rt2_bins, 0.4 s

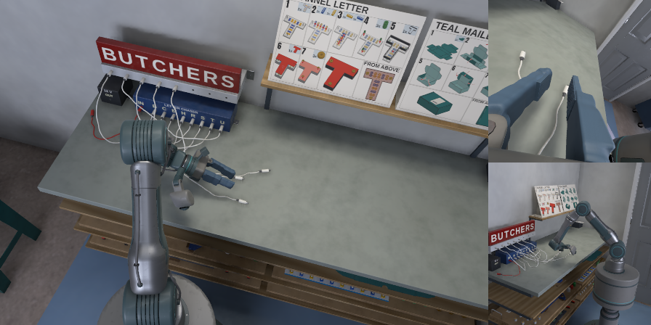R 496 -136 83, -10 -93 -36, -98 3 18, 31. Base. Camera -221 -194 1255, 57 1 -82, 12 -99 7

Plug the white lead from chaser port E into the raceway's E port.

0 114 109 105 127 128 109 157 128 128 128
